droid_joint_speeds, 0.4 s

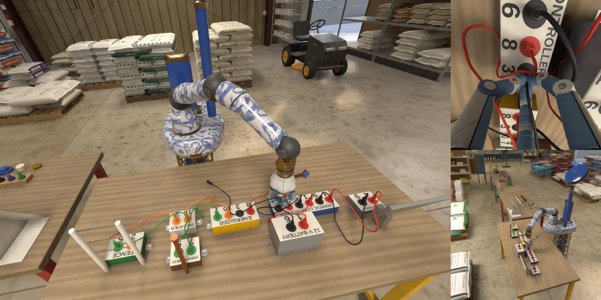R joints -29 62 11 59 -11 60 61, 560 348 83, 0 0 -100, 93 -36 0, 2, tips 0 -8 147, 9 5 147, -8 5 147. Torso joints 577. Base. Camera 1035 108 714, -80 8 -60, 14 99 -6

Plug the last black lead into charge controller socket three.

[-0.01, 0.07, -0.01, -0.04, 0.00, -0.03, 0.00, 1.00, 0.000, 0.000, 0.000, 0.000, 0.000, 0.000, 0.000, 0.000, 0.000, -0.001, 0.000, 0.000, 0.000]
